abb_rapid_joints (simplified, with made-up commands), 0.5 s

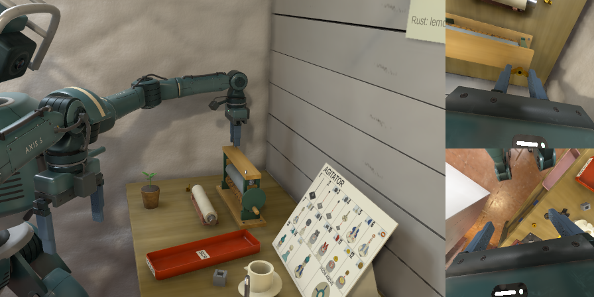R joints 105 27 -79 126 111 -96 102, 283 -58 276, 0 0 -100, 0 100 0, 110. L joints 73 97 -70 54 90 -94 -3, 239 756 192, 0 -1 -100, -64 77 -1, 34. Torso joints 247. Base. Camera 809 -575 675, -40 86 -33, 91 42 1
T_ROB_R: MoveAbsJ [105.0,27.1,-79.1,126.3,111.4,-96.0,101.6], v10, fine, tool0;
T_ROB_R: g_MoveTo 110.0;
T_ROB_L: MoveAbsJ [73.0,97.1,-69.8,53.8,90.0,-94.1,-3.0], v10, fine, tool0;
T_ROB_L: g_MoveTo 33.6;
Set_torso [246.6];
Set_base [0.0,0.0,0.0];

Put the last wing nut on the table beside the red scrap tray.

T_ROB_R: MoveAbsJ [105.1,27.1,-79.0,126.2,111.5,-96.1,101.6], v10, fine, tool0;
T_ROB_L: MoveAbsJ [79.4,103.4,-70.1,73.4,89.8,-99.9,14.8], v200, fine, tool0;
T_ROB_L: g_MoveTo 0.1;
Set_base [-0.1,0.0,0.0];
